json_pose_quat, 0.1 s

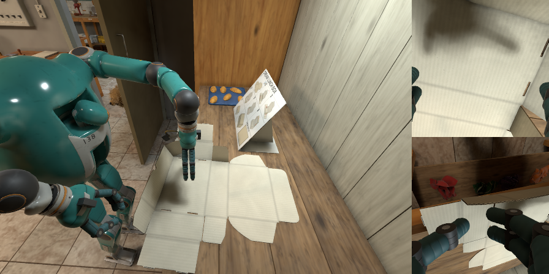R 352 -279 124, 36 35 -87, -12 94 33, 18, tips 0 -20 144, 12 14 145, -12 15 145. L 508 -49 114, -2 0 -100, -20 98 1, 126, tips 0 76 146, 12 -74 146, -12 -74 146. Base. Camera 614 -509 599, -8 78 -62, 99 11 2
{"right": {"position": [0.352, -0.279, 0.124], "rotation": [0.190, -0.029, 0.966, 0.174], "gripper": 0.018, "thumb": [0.000, -0.020, 0.144], "index": [0.012, 0.014, 0.145], "middle": [-0.012, 0.015, 0.145]}, "left": {"position": [0.508, -0.049, 0.114], "rotation": [0.008, 0.100, -0.995, -0.003], "gripper": 0.126, "thumb": [0.000, 0.076, 0.146], "index": [0.012, -0.074, 0.146], "middle": [-0.012, -0.074, 0.146]}, "base": [0.000, 0.000, 0.000]}

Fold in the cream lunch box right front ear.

{"right": {"position": [0.342, -0.287, 0.105], "rotation": [0.203, -0.033, 0.960, 0.187], "gripper": 0.012, "thumb": [0.000, -0.017, 0.144], "index": [0.012, 0.015, 0.145], "middle": [-0.012, 0.016, 0.146]}, "left": {"position": [0.509, -0.049, 0.096], "rotation": [0.007, 0.100, -0.995, -0.002], "thumb": [0.000, 0.075, 0.146]}}
